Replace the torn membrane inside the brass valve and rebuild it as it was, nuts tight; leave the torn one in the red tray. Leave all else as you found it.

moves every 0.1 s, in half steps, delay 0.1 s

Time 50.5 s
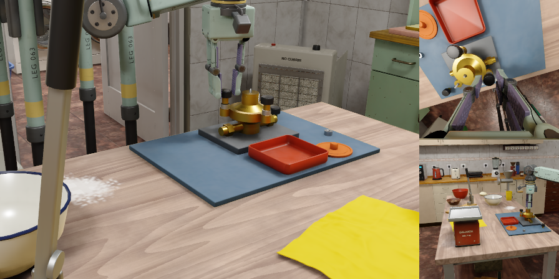C521 R513565484500600500402500480028e528520572

R499500499500612500500e500500500
R500500500500612500500e500498503
R501498501500610500500e501504501
R500500500500612500500e500500500
R500500500500610500500
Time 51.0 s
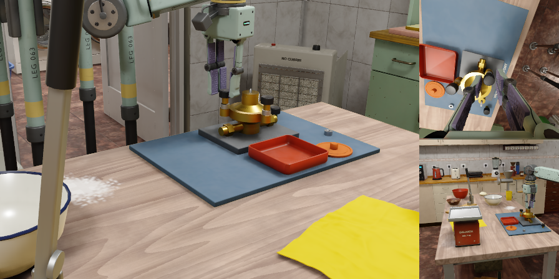C521 R513565485500600500430500572028e528520572

R500500500500612500500e497490503
R501502499500610500500e499494501
R500500500500608500500
R499500499500592500500e499496501
R500500500500566500489
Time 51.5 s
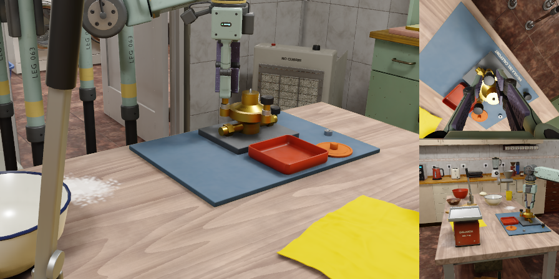C521 R513565484500600500520500598028e528521572

R501498501500514500500e493478502
R500500500500466500500
R500500500500424500500
R500500500500400500500
R500500500500388500500
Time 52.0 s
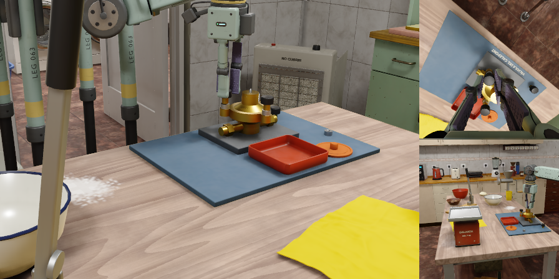C521 R513565484500600500522500598022e526516573

R500500500500386500500e492478503
R500500500500390500500e497494500
R500500500500390500500e497494500
R500500500500388500500e500500500
R500500500500390500500e500500500
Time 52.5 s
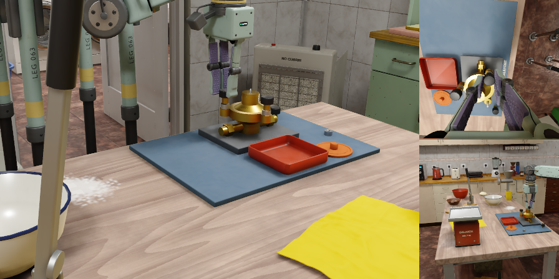C521 R513565484500600500437500578021e524510574

R500500500500388500500e504510498
R500500500500388500500
R500500500500388500500e501502499
R500500500500388500500e499496501
R500500500500388500500e500502500
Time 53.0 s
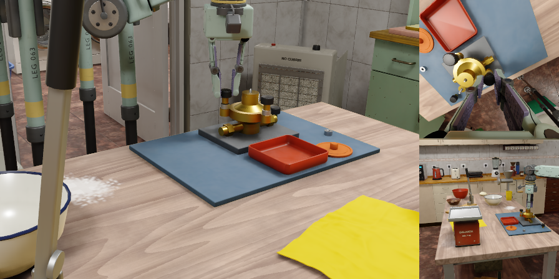C521 R513565485500600500402500481021e524510574

R501500499500388500500e499498501
R501500499500388500500e503506500
R501500499500388500500e501502499
R501500499500388500500e497494500
R501500499500388500500e500500500
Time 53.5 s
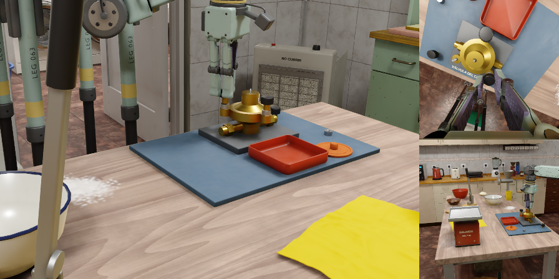C521 R513565485500600500462500407021e524511574

R501500499499386499500e500500500
R501500499501392499500e504508498
R501500499501410499500
R501500499500432500500
R501500499500462500500
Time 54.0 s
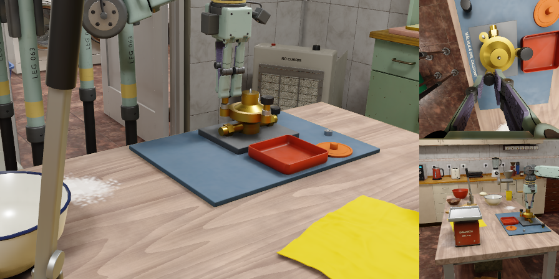C521 R513565484500600500553500415021e524511574

R503500500500484500500
hold
hold
R501500499500526500510
R501500499500552500507e511526497
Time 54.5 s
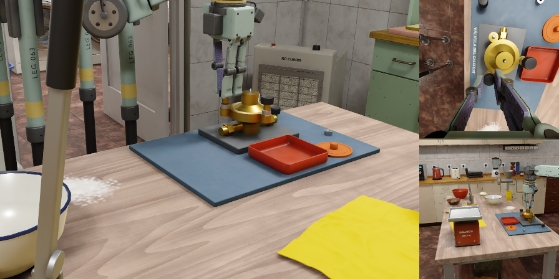C521 R513565484500600500567500426021e524509574

R500500500500582500500
R500500500500600500500
R500500500499610499500
R500500500499610499500
R499500501500612500500
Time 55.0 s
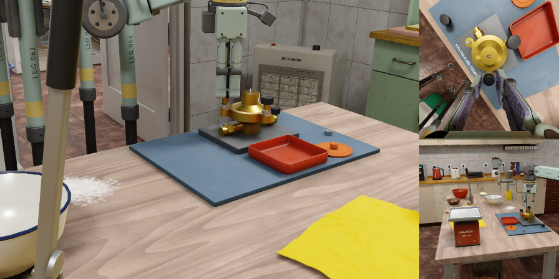C521 R513565484500600500502500400028e527517573

R500500500501614499500e503508494
R500502500501612499500
R500500500500610500500e496488502
R500500500500612500500
R501498501500610500500e500500500
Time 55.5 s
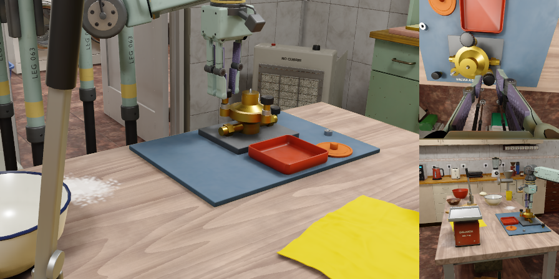C521 R513565484500600500417500444028e528520572

R500500500500610500500e499494501
R500500500500612500500
R500500500500612500500e500500500
R500502500500612500500e500500500
R500500500500612500500e500500500
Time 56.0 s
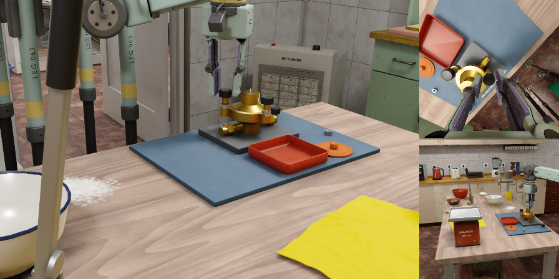C521 R513565484500600500408500538028e528520572

R500500500500612500500e499496501
R500500500500612500500
R500500500500610500500e500500500
R500500500500610500500e499496499
R500500500500610500500
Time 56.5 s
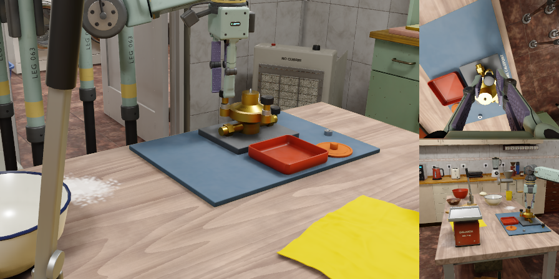C521 R513565485500600500472500596028e528521572

R500500500500592500500e500500500
R500500500500566500489e494482500
R500498500501516499500
R500500500500464500500
R501502501500422500500
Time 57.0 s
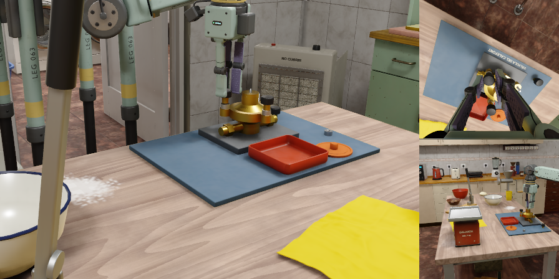C521 R513565484500600500545500589022e527518572

R500500500500400500500
R500500500500390500500
R500500500500386500500e490474505
R501500501500386500500e494486500
R500500500500390500500e500500500
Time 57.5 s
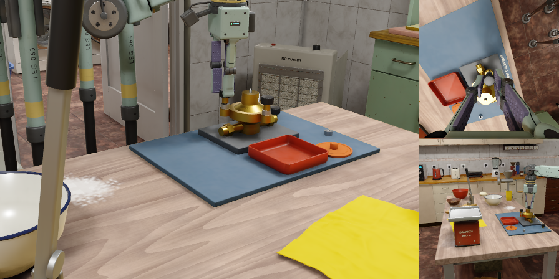C521 R513565484500600500463500593021e524511574

R500500500500388500500e501502499
R500500500500390500500e499496499
R500500500500386500500e500500500
R500500500500388500500e500500500
R500500500500388500500e503508500
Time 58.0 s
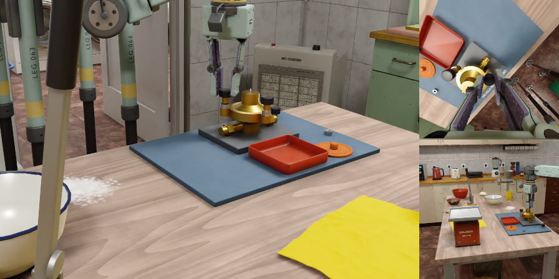C521 R513565484500600500402500520021e524510574

R500500500500388500500
R500500500500388500500e501502499
R500500500500388500500e500500500
R500500500500388500500e504510498
R500500500500388500500e499498501
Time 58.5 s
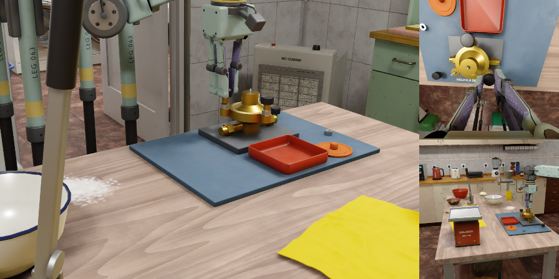C521 R513565485500600500429500429021e524511574

R500500500500390500500e500500500
R500500500500388500500e500500500
R500500500500388500500e503506497
R500500500500390500500e501502499
R500500500500408500500
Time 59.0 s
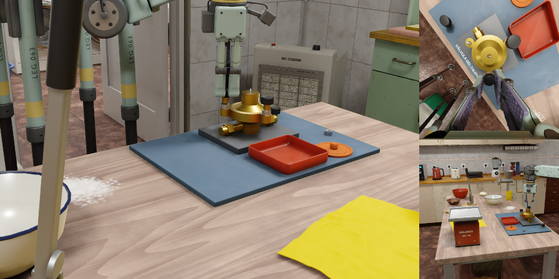C521 R513565485500600500520500402021e525511574

R501500499500430500500
R501500499500460500500
hold
R501502499500498500500
hold
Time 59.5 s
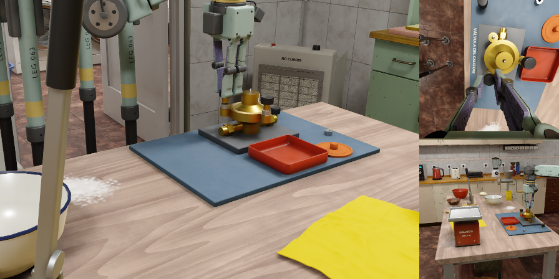C521 R513565485500600500566500425021e523508574

R501502499500504500510
R501502499500526500507
R501502499500554500500
R500500500500584500500e515540495
R499498501500604500500
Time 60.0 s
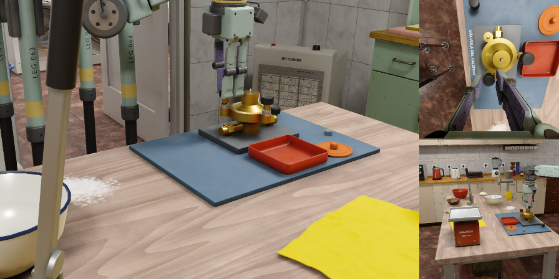C521 R513565484500600500552500415028e524510574

R499500501500614500500
R500500500500618500500
R500500500500616500500
R500500500500616500500e501504496
R500500500500616500500
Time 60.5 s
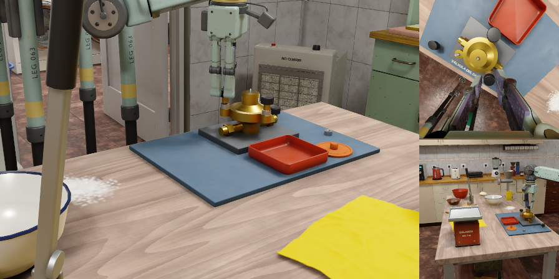C521 R513565484500600500458500409028e528520572

R500500500500616500500e497490503
R500502500500618500500
R500500500500614500500e499494501
R500500500500616500500e499496501
R500500500500618500500e500500500
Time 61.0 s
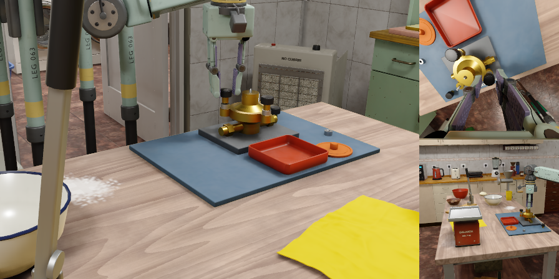C521 R513565484500600500401500489028e528520572

R500500500500618500500e499496501
R500500500500616500500
R500500500500614500500e500500500
R500500500500614500500e500500500
R500500500500616500500e500500500
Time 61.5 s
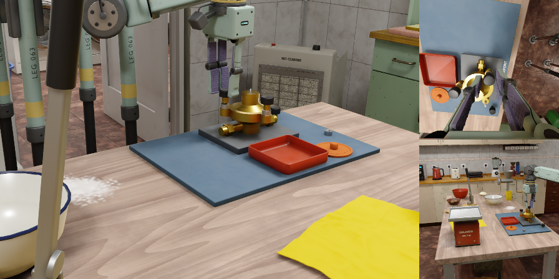C521 R513565484500600500441500580028e528520572

R500500500500612500500e499494501
R500500500500598500500
R500500500500568500489
R500500500500518500500
R500500500500468500500
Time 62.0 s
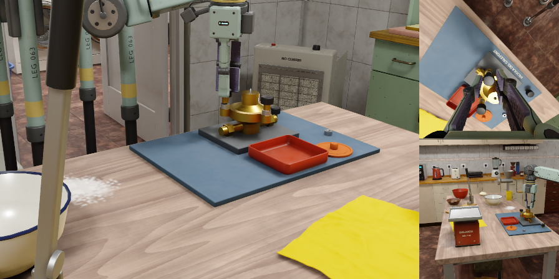C521 R513565485500600500524500597028e528521572

R500498500500426500500
R500500500500404500500
R500500500500396500500e485456508
R500500500500392500500
R500500500500392500500e486466506
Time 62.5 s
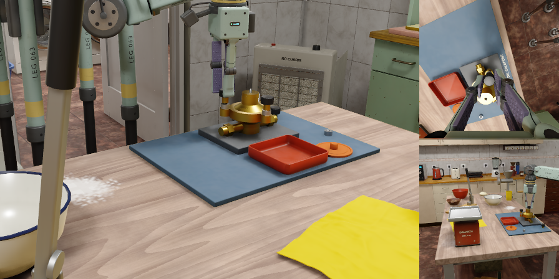C521 R513565484500600500465500594021e526515573

R500500500500392500500e497492503
R500500500500392500500
R500500500500394500500e503506500
R500500500500394500500
R500500500500392500500e501506499
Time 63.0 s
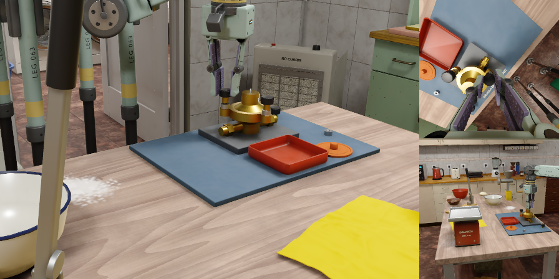C521 R513565484500600500403500525021e524510574

R500498500500390500500e500500500
R500498500500394500500e500498500
R500496500500394500500e500500500
R500496500500396500500e497496500
R500494500500414500500e503506497
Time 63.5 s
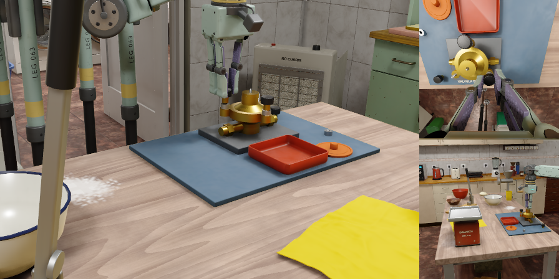C521 R513565485500600500424500435021e524510574

R500496500501434499500e504508498
R500500500500462500500
R500500500
hold
hold
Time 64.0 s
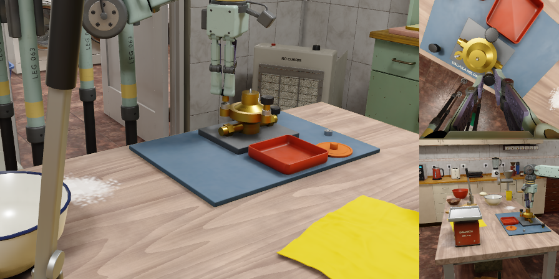C521 R513564485500600500464500407021e525511574

R500492500
R497482500
R489480498500510500500
R476486494500522500500
R454498488500532500500
